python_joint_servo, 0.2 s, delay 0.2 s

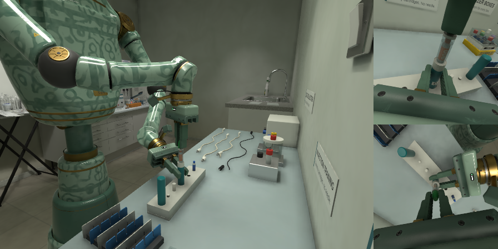R joints 49 -1 -60 65 77 -114 30, 463 6 168, 0 0 -100, -87 49 0, 14. L joints 32 14 -91 67 -45 -51 -51, 465 5 70, 87 -36 -34, -39 -92 -1, 20. Torso joints 500. Base. Camera 729 -513 365, -42 88 -23, 90 43 1
right.servo_j([0.864, -0.018, -1.045, 1.128, 1.347, -1.997, 0.517])
right.gripper.move(0.014)
left.servo_j([0.557, 0.250, -1.580, 1.165, -0.791, -0.882, -0.889])
left.gripper.move(0.020)
torso.move(0.500)
base.move(0.000, 0.000, 0.000)

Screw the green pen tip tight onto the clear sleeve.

right.servo_j([0.814, -0.050, -0.952, 1.123, 1.277, -2.048, 1.454])
right.gripper.move(0.012)
left.servo_j([0.559, 0.252, -1.579, 1.168, -0.784, -0.879, -0.892])
left.gripper.move(0.017)
